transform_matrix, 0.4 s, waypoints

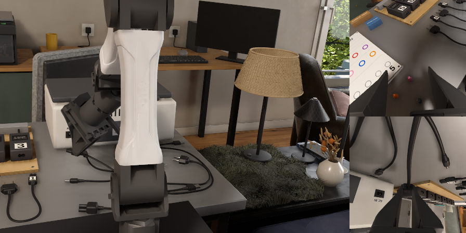R 446 -274 852, 53 46 -72, -66 75 -1, 18. L 302 369 879, 63 -52 -58, -70 -71 -12, 75. Camera -444 -125 1270, 86 -38 -34, -37 -92 8
right matrix: -0.532 -0.664 0.525 0.446 -0.481 0.748 0.458 -0.274 -0.697 -0.009 -0.717 0.852; gripper: 0.018
left matrix: 0.346 -0.697 0.628 0.302 -0.478 -0.707 -0.521 0.369 0.807 -0.120 -0.578 0.879; gripper: 0.075

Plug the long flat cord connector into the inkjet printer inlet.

right matrix: -0.547 -0.641 0.539 0.449 -0.465 0.768 0.441 -0.275 -0.696 -0.010 -0.718 0.852; gripper: 0.008
